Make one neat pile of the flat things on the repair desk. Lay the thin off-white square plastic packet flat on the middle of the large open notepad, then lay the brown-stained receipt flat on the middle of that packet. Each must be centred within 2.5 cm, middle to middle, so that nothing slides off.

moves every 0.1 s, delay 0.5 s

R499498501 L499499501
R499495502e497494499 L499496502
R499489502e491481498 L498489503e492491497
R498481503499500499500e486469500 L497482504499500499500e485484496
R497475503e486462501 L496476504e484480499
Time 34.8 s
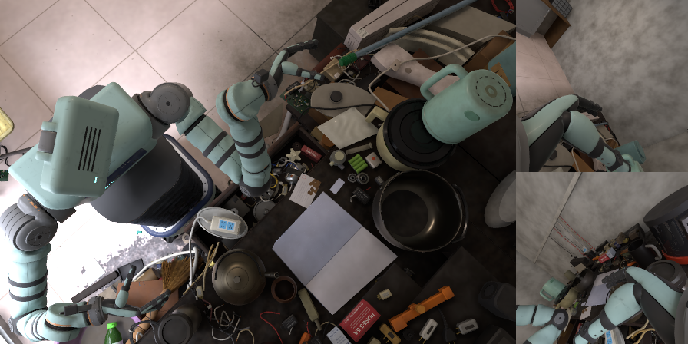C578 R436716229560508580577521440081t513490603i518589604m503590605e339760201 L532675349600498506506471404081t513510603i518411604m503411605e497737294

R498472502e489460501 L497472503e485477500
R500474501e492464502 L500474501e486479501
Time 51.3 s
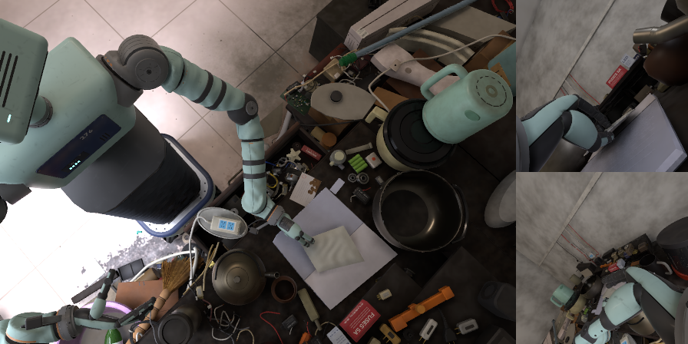C578 R435686229559508580577521440081t513490603i518589604m503590605e325711204 L538776251565561456449579535004t512471604i517457604m503454603e489737346

L501494500504500506500t502515500i500479500m501486501
L498495503t502518500i499477500m501482501
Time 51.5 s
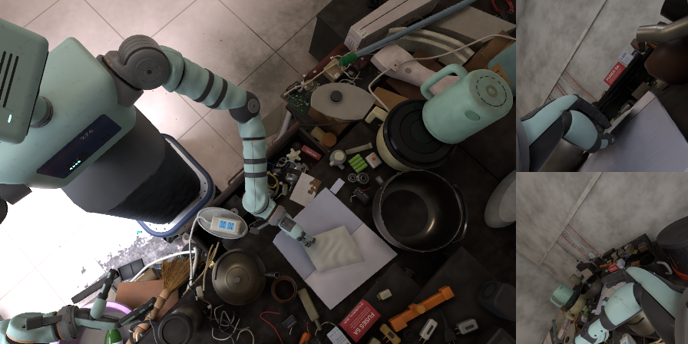C578 R436686229559508580577521440081t513490603i518589604m503590605e325712204 L538776251561567459444574538007t511474604i518456604m502453604e490736347

L492497506t501516501i499482501m502483501
L485498511t500509501
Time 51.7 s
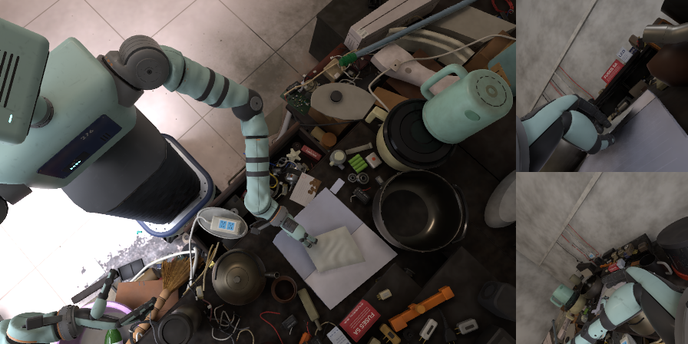C578 R436686229559508580577521440081t513490603i518589604m503590605e325711204 L539774251556574462439567542010t511474604i519454604m501450604e493733348

L480497517
L477494527498501498500
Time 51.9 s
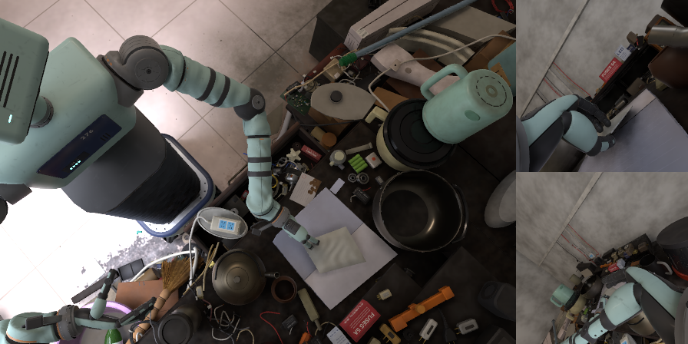C578 R436686229559508580577521440081t513490603i518589604m503590605e325711204 L539773251553577464437564543018t511478604i519448604m501446604e494732348

L478491534496503495500
L483490535496505494500t500499500
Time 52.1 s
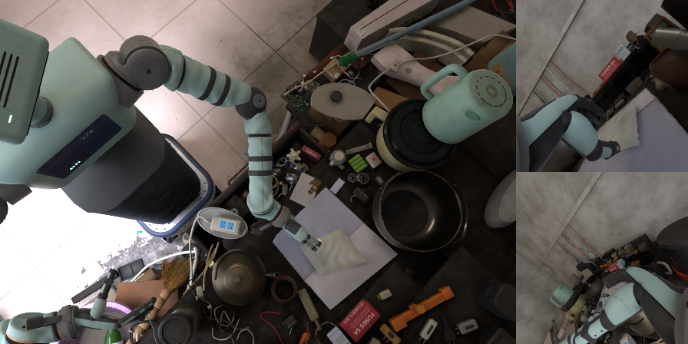C578 R436686229559508580577521440081t513490603i518589604m503590605e325711204 L538773252551578465435562544048t513492604i518430605m502432605e495731349

L488490533496505494500
L492492526496503495500
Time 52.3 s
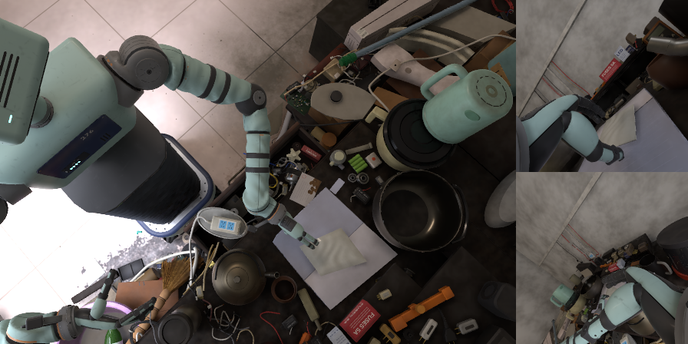C578 R436686229559508580577521440081t513490603i518589604m503590605e325711204 L533772255552578465435562544056t512496605i518427605m503427605e495731353

L495494519497502497500
L497496510
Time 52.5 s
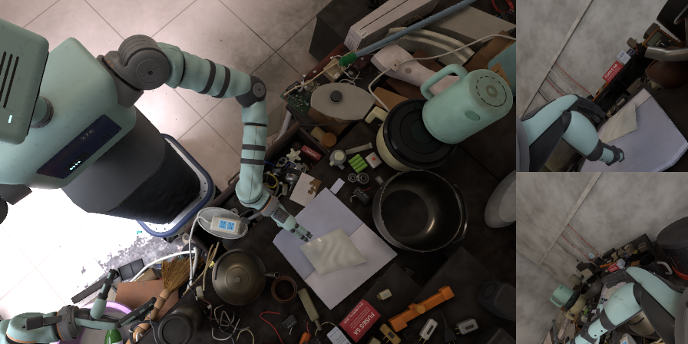C578 R436686229559508580577521440081t513490603i518589604m503590605e325711204 L528770262553575462439566544057t512496605i518426605m503426605e494731361

L499498503499501499500
hold
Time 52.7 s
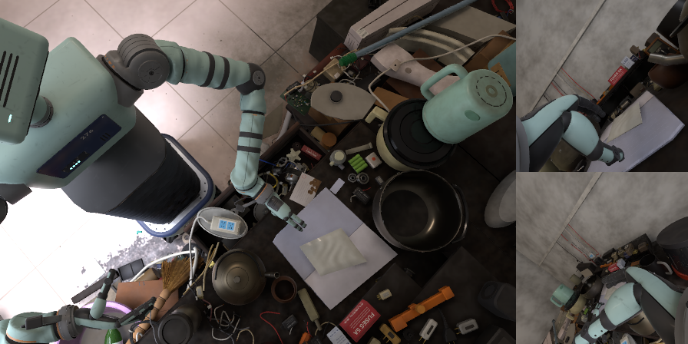C578 R435686229559508580577521440081t513490603i518589604m503590605e325711204 L526769268555573459442569544056t512495605i518426605m503426605e494731366

hold
L502498505t500499500i500502500m500503500
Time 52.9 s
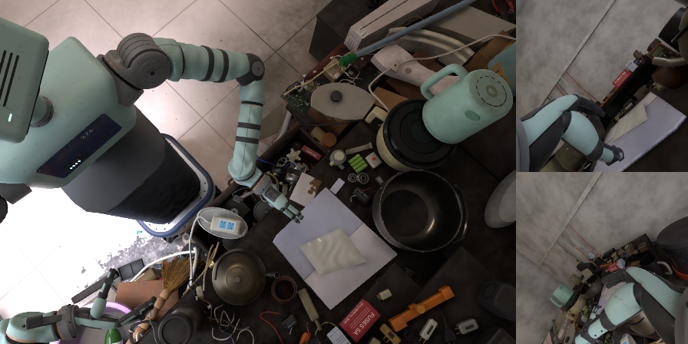C578 R436686229559508580577521440081t513490603i518589604m503590605e325711204 L525767274556570455446572544056t512495605i518426605m503426605e493729374

L505499509500501500500t500496500i500504500m500505500
L506499511i500504500m500505500
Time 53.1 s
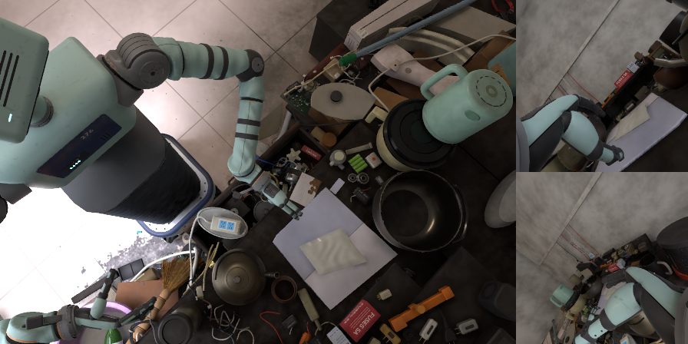C578 R436686229559508580577521440081t513490603i518589604m503590605e325711204 L524767274556569455446572543056t512495605i518426605m503426605e493728375

L507499511500501500500i500504500m500505500
L507499510t500497500i500505500m500505500
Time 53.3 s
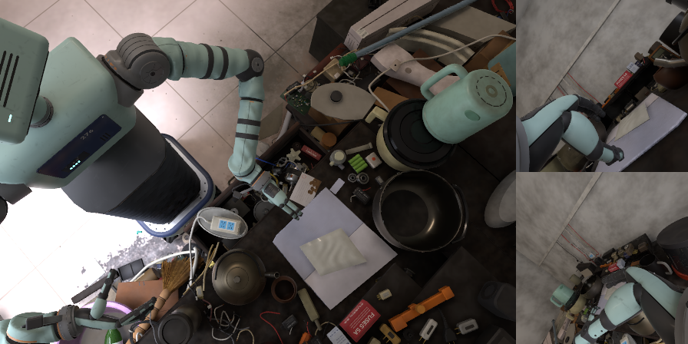C578 R436686229559508580577521440081t513490603i518589604m503590605e325711204 L525767274556569454446572543056t512495605i518426605m503426605e493729375

L506500510500501500500t500497500i500505500m500505500
L506500511t500496500i500505500m500505500
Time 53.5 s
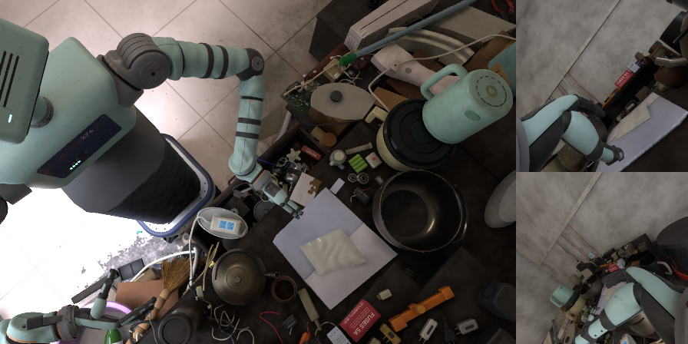C578 R436686229559508580577521440081t513490603i518589604m503590605e325711204 L526767276556569454447572544053t512494605i518428605m503429605e493727377

L506500511500501500500t500496500i500505500m500505500
L506500510500502500500t500496500i500505500m500505500
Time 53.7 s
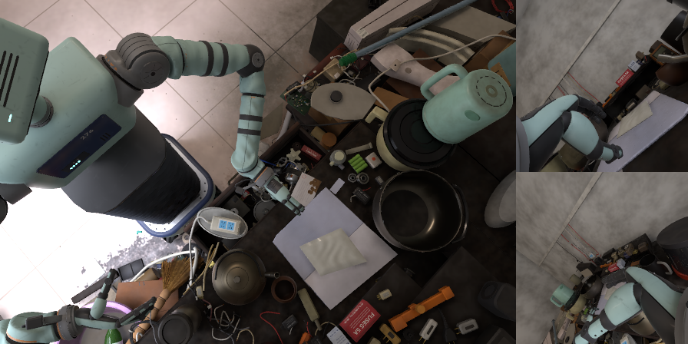C578 R436686229559508580577521440081t513490603i518589604m503590605e325711204 L527767279555569453447572544048t512492605i518431605m503432605e494726379

L507501510t500495500i500506500m500505500
L507502510500501500500t500495500i500506500m500505500
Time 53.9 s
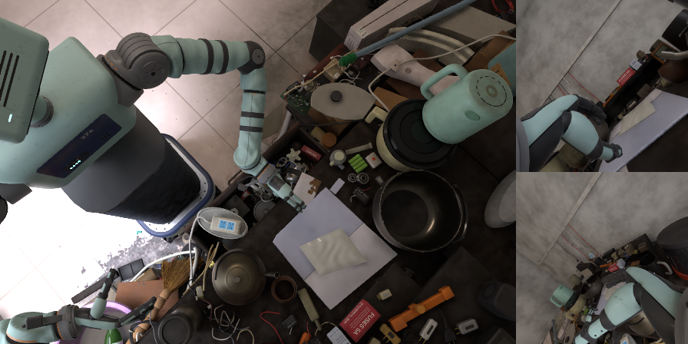C578 R436686229559508580577521440081t513490603i518589604m503590605e325711204 L529767281555569453447572545043t512490605i518434605m503435605e494725380

L506502510t500495500i500506500m500505500
L506502510500501500500t500495500i500506500m500506500e501494503
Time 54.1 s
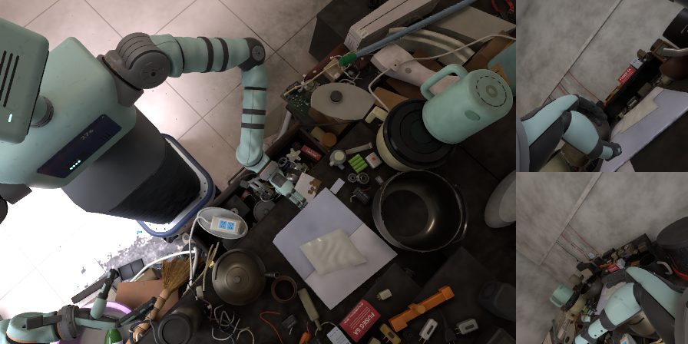C578 R436686229559508580577521440081t513490603i518589604m503590605e325711204 L530768283554569453448572545038t512488605i518437606m503438605e494723382

L506503510t500494500i500506500m500506500e501495503
L506503509500501499500t500494500i500506500m500506500e500497503
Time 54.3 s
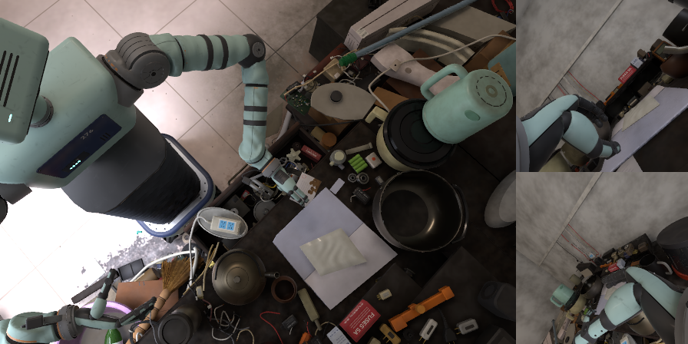C578 R436686229559508580577521440081t513490603i518589604m503590605e325711204 L532768285554569452448572546032t513485605i518440606m503441605e494722383

L505504509t500494500i500506500m500506500
L505505509500501500500t500494500i500506500m500506500
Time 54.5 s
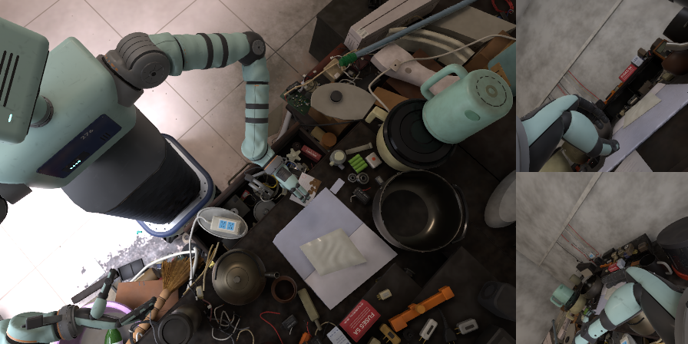C578 R436686229559508580577521440081t513490603i518589604m503590605e325711204 L533769287554569452448572546027t513483605i518443606m503443606e494721384

L505506508t500494500i500507500m500506500
L504506507500501500500t500494499m500505499
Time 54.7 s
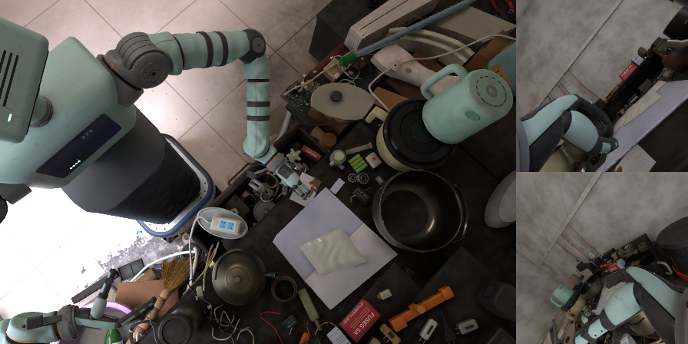C578 R436686229559508580577521440081t513490603i518589604m503590605e325711204 L535770289553569451449572547019t513479605i518447606m503448606e494719386

L504507507t500494499i500504499
L503508506t500494500
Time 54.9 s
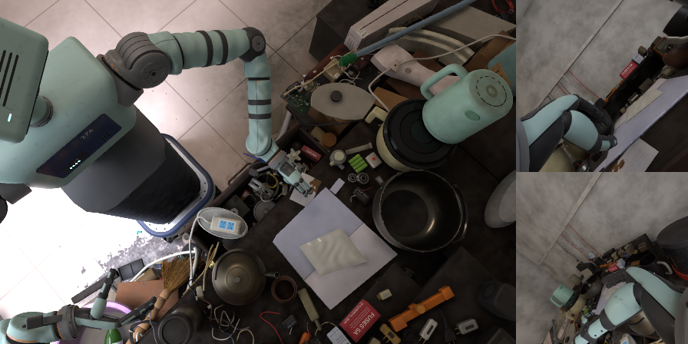C578 R436686229559508580577521440081t513490603i518589604m503590605e325711204 L536771290553569451450572547014t513477605i518450606m503451606e494719386

L501509504500501500500
L500509502t500495500
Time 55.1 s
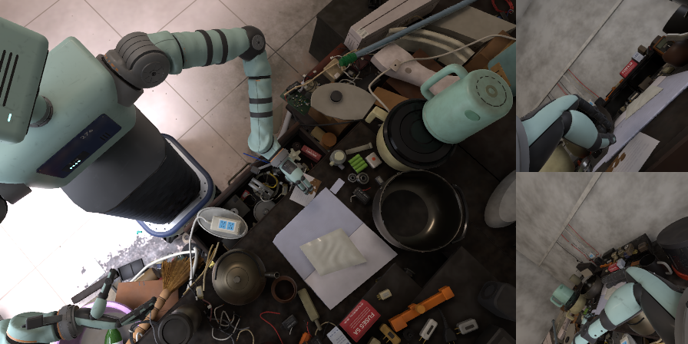C578 R436686229559508580577521440081t513490603i518589604m503590605e325711204 L538773293553569450450572547005t513472605i518454606m503455606e494719387

L500508501t500496499i500503499m500501500
L500507501t500496498i500504499m500502500
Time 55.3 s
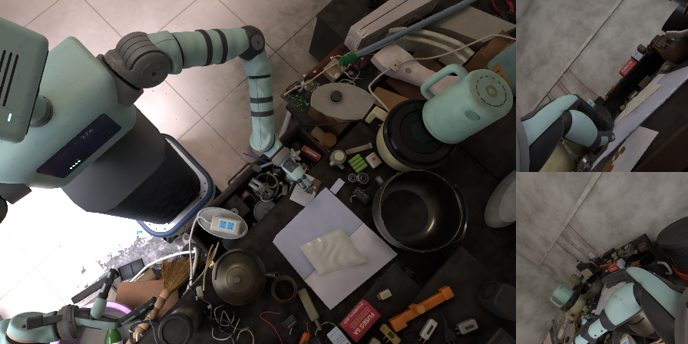C578 R436686229559508580577521440081t513490603i518589604m503590605e325711204 L539775294552569450450572548000t513469604i518457606m503458605e493719387

L499506501
L499503501i499504499
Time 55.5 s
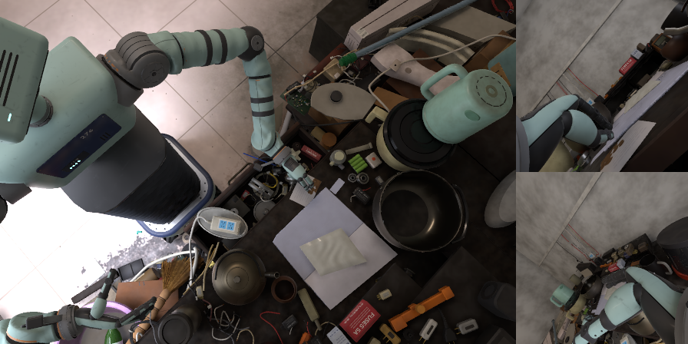C578 R436686229559509580577521440081t513490603i518589604m503590605e325711204 L539777295552569450450572548000t513467605i518457605m503458605e493721387

L499501500i499505498m500502499
L498500501t501497499
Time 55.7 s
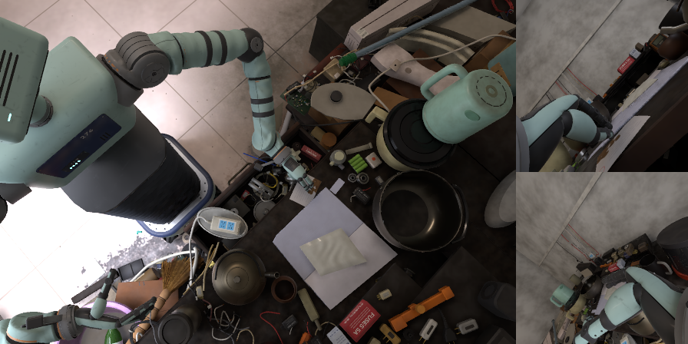C578 R436686229559509580577521440081t513490603i518589604m503590605e325711204 L539779295552569450451572548000t513465605i518457606m503458605e492722386

L497500503
L496500504
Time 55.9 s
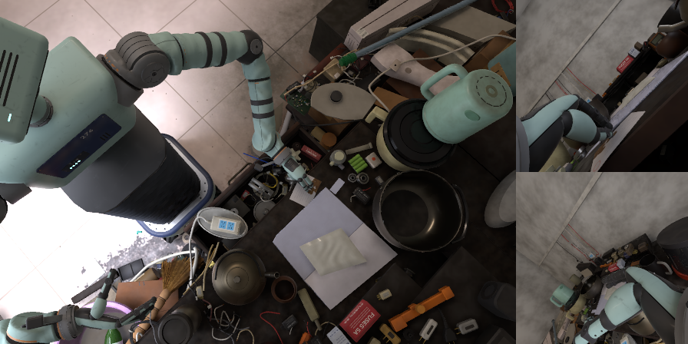C578 R436686229559509580577521440081t513490603i518589604m503590605e325711204 L539781295552569450450572548000t512465604i518458606m503459605e492723386

L496499504
L497498503
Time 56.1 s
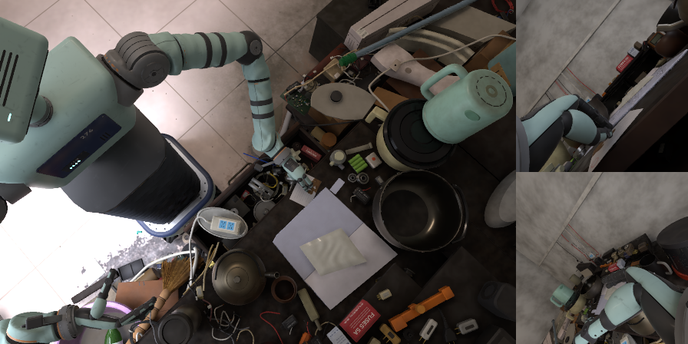C578 R436686229559509580577521440081t513490603i518589604m503590605e325711204 L539781295552569450451572548000t512464604i518458606m503459605e492723386

L499496502
L500493501
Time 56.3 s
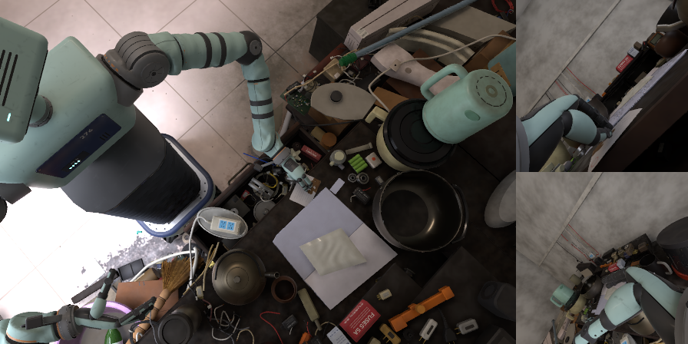C578 R436686229559508580577521440081t513490603i518589604m503590605e325711204 L539781295552569450451572548000t512464604i518458605m503459605e492723386

L499490500
L499487500
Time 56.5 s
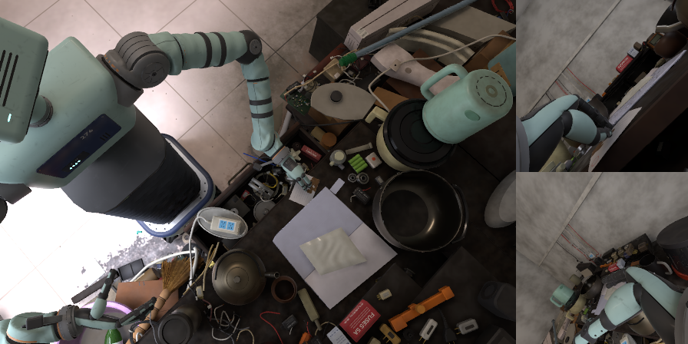C578 R436686229559508580577521440081t513490603i518589604m503590605e325711204 L538781296552569449451572548000t512464604i518458606m503459605e492723386

L498485502
L494481505i499503499m500500499
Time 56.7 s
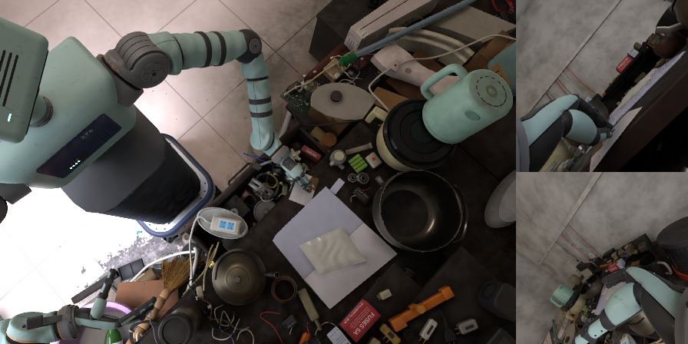C578 R436686229559508580577521440081t513490603i518589604m503590605e325711204 L538781297552569450450572548000t512465604i518458605m503460605e492723387

L491478509
L490481510
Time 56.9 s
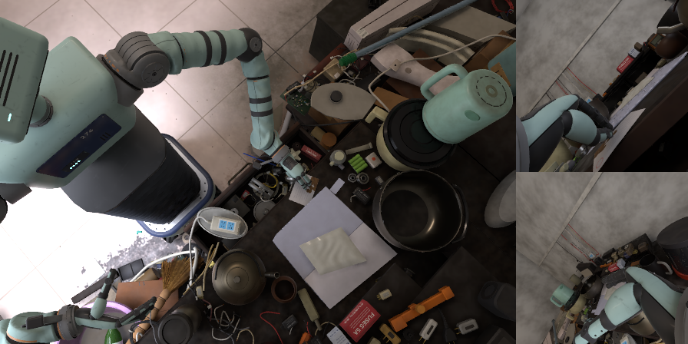C578 R436686229559508580577521440081t513490603i518589604m503590605e325711204 L538780297552569450450572548000t512465604i518458605m503460605e492722388

L491487509
L495493505m500501500
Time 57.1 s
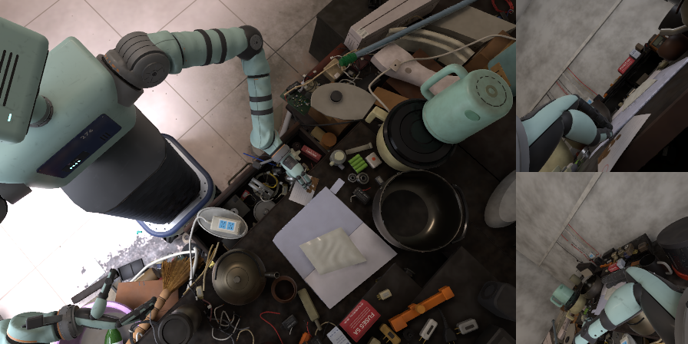C578 R436686229559508580577521440081t513490603i518589604m503590605e325711204 L538776297552569450450572548000t512465604i518458605m503460605e492719389

hold
hold
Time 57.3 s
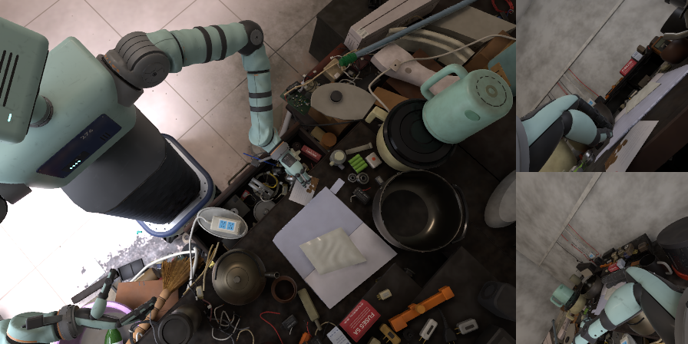C578 R436686229559508580577521440081t513490603i518589604m503590605e325711204 L536773298552569450450572548000t512465604i518458605m503459604e493718390

hold
Li500503499
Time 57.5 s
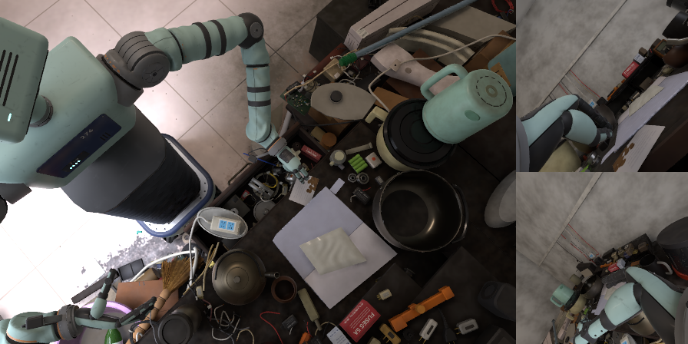C578 R436686229559508580577521440081t513490603i518589604m503590605e325711204 L534769300552569450450572548000t512465604i517458606m503459604e493714393

Lt500498499i501500500
Lt500508502i501488503m501505494
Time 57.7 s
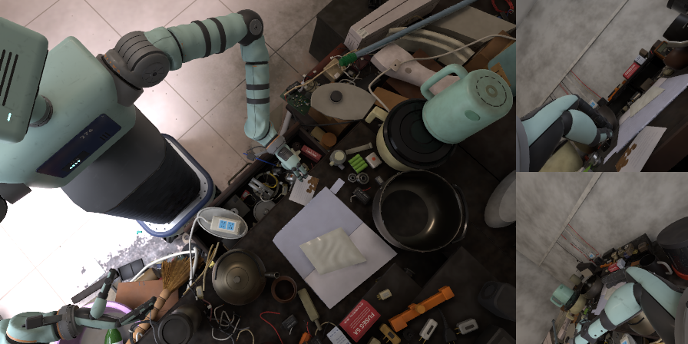C578 R436686229559508580577521440081t513490603i518589604m503590605e325711204 L534769301552569450450572548000t512465604i517458606m503459605e493713394

Lt500521503i499471503m502510479
Lt499536501i497463500m502507466
Lt501533499i495467496m501500468
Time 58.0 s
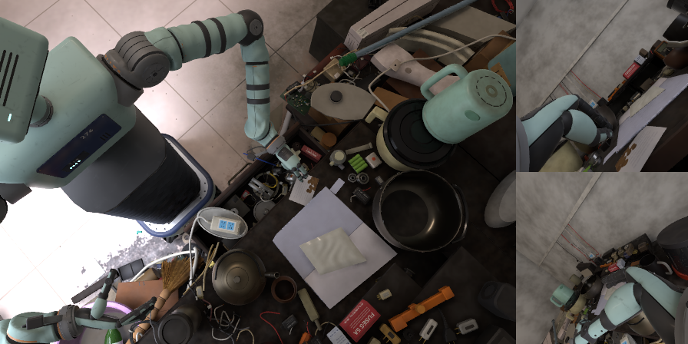C578 R436686229559508580577521440081t513490603i518589604m503590605e325711204 L534769301552569450450572548000t512465604i518458606m503459605e493713394

Lt501525496i496479495
Lt501514497
Lm500498498
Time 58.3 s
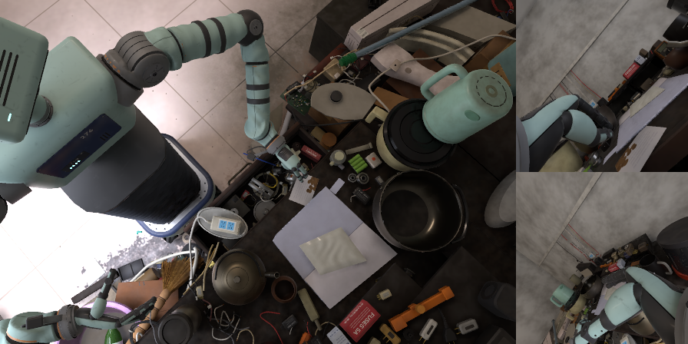C578 R436686229559509580577521440081t513490603i518589604m503590605e325711204 L534769301552569450450572548000t512467604i518455606m503460603e493713394

Lm500498498
hold
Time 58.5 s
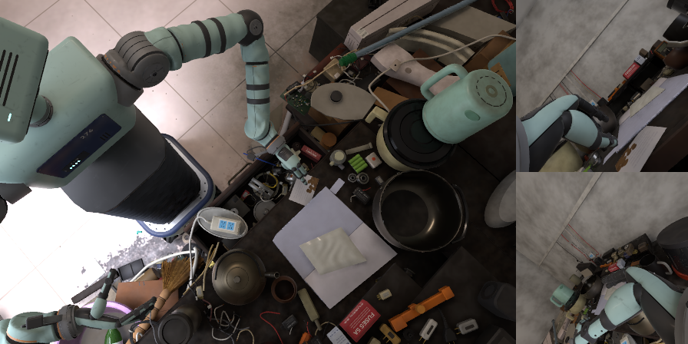C578 R436686229559509580577521440081t513490603i518589604m503590605e325711204 L534769301552569450450572548031t512491607i517426608m505469576e493713394

hold
L498499506t499494501i499506500
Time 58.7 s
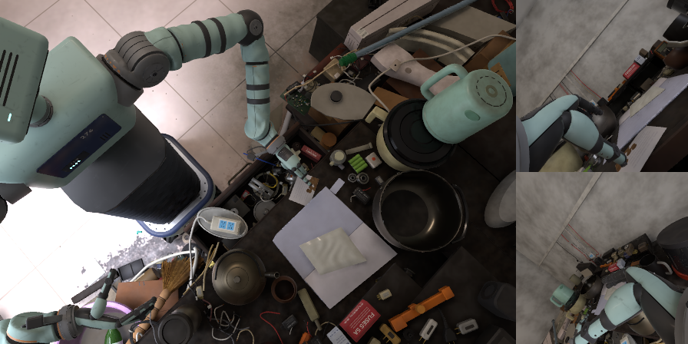C578 R436686229559509580577521440081t513490603i518589604m503590605e325711204 L534769301552569450450572548053t513506605i514416605m505466565e493713394

L498500512t499489501i499511500
L498505515t500486501i500510500
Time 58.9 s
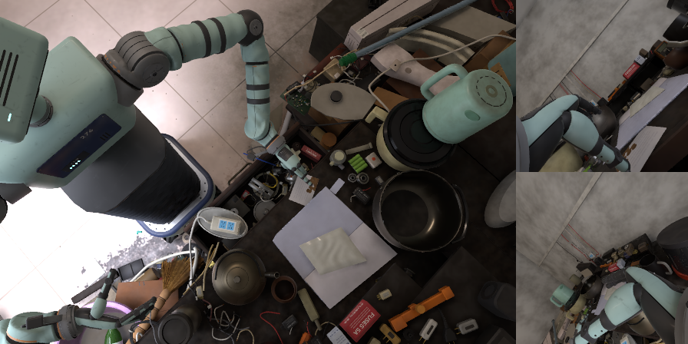C578 R436686229559509580577521440081t513490603i518589604m503590605e325711204 L534769301552569450450572548057t513509604i513415605m505465564e493713394

L499510516t500488500
L499511513t500499500i500496499
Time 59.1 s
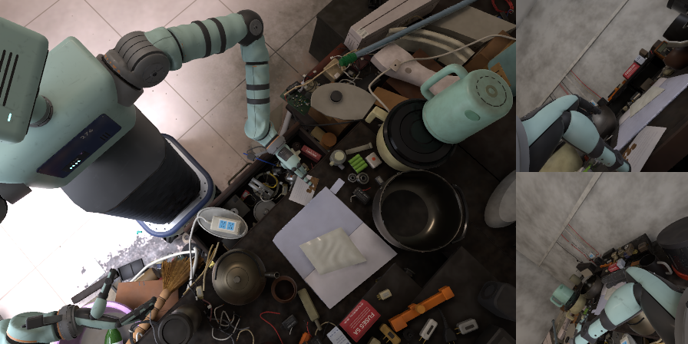C578 R436686229559509580577521440081t513490603i518589604m503590605e325711204 L534769301552569450450572548059t513510603i513414605m505464563e493713394

L499509507t500496500i500502500m500500498
L499504503i500504500m500500499
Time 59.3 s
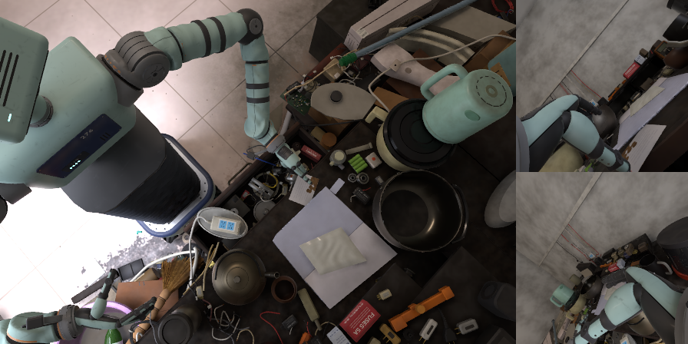C578 R436686229559508580577521440081t513490603i518589604m503590605e325711204 L534769303552569450450572548053t513507604i513419606m505463563e492712395

Li500504500m500500499
Lt500497500i500503500m500500498
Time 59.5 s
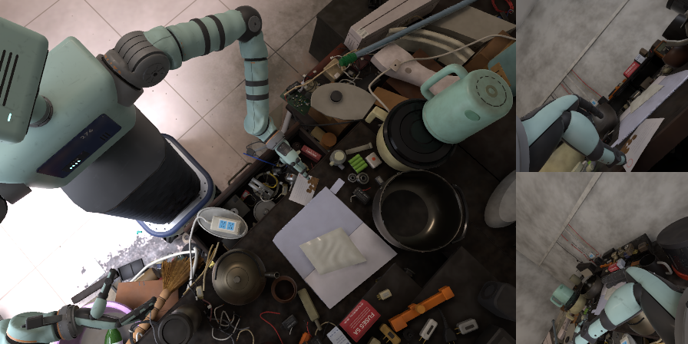C578 R436686229559508580577521440081t513490603i518589604m503590605e325711204 L533771306552569450450572548041t513498605i513426606m505463563e492712397

Lt500502500i500499500m500500501
L499500500t500498500i500504500m500500501
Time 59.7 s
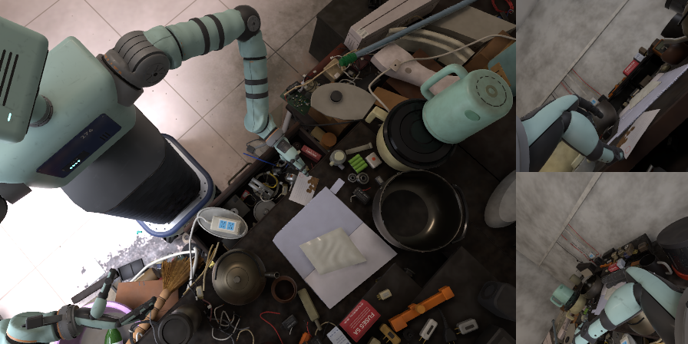C578 R436686229559509580577521440081t513490603i518589604m503590605e325711204 L533773308552569449451572548040t513496605i513424605m505463563e491712398

L499504500t500497500
L499508500
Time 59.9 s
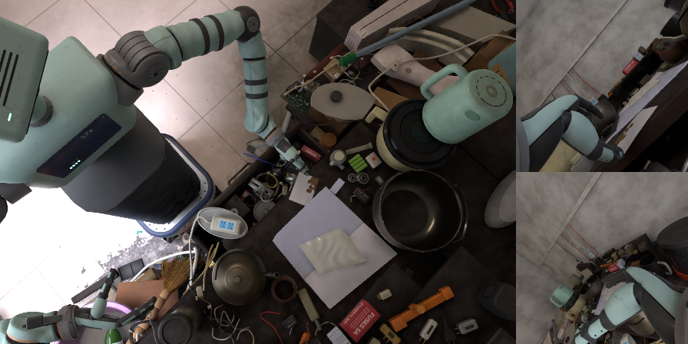C578 R436686229559509580577521440081t513490603i518589604m503590605e325711204 L533774309552569450451572548035t513493605i513428606m505463562e490713398

L500511500t500496500i500505500
L501513499t500496500i500505500
L503512497t500496500i500505500
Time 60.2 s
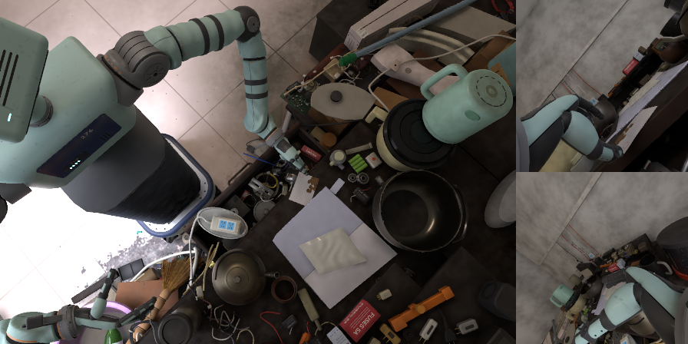C578 R436686229559508580577521440081t513490603i518589604m503590605e325711204 L533775309552569450451572548034t513493605i513429606m505464562e490713397

L505508494t500496500i500506500
L507505493t500496500i500506500
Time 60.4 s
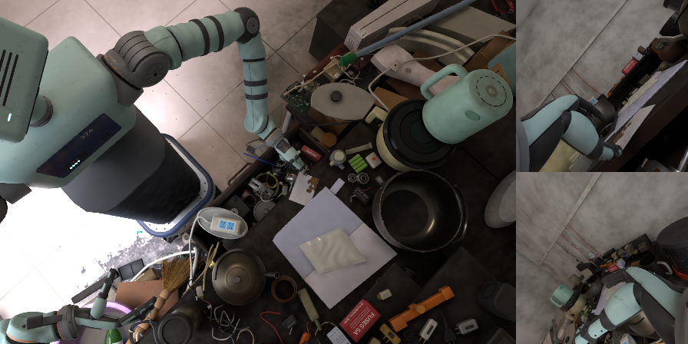C578 R436686229559509580577521440081t513490603i518589604m503590605e325711204 L533777309552569450450572548030t513490605i513432606m505463562e490715397

L508502492t500495500i500506500
L507500493t500495500i500506500
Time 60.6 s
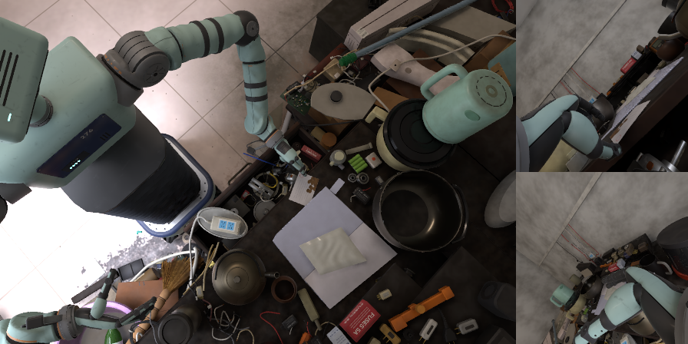C578 R436686229559509580577521440081t513490603i518589604m503590605e325711204 L533779308552569449451572548028t513489605i513434606m505463562e489716396

L505500495t500495500i500506500
L502498498t500495500i500506500
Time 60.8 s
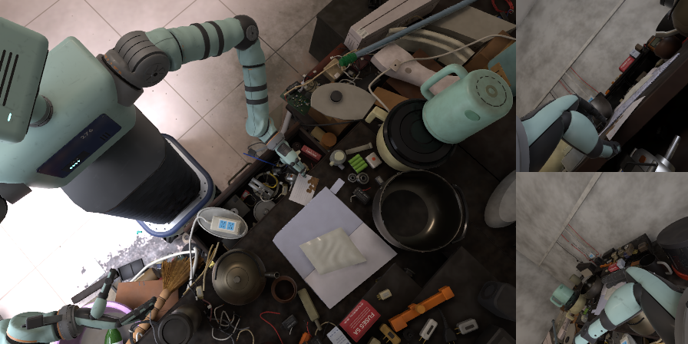C578 R436686229559509580577521440081t513490603i518589604m503590605e325711204 L535782307552569449451572548023t513486605i513438606m505463562e489720394

L499496501t499494500i500507500
L498496502t500499500i501507500
